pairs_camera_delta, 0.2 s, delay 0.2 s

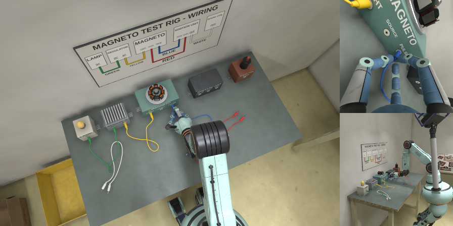R 29 -8 1197, -35 -65 68, 72 -65 -25, 13, tips 0 -16 145, 11 6 145, -14 6 145. Base. Camera 2003, 1 -32 -95

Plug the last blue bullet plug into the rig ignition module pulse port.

position x=+14 y=+18 z=-31 rotation rx=-3.9 ry=-0.1 rz=-6.5 grip=+9 thumb thumb_x=+0 thumb_y=-4 thumb_z=+2 index index_x=+4 index_y=+3 index_z=+2 middle middle_x=-3 middle_y=+4 middle_z=+2 | base forward=+0 left=+0 turn_left=+0.0
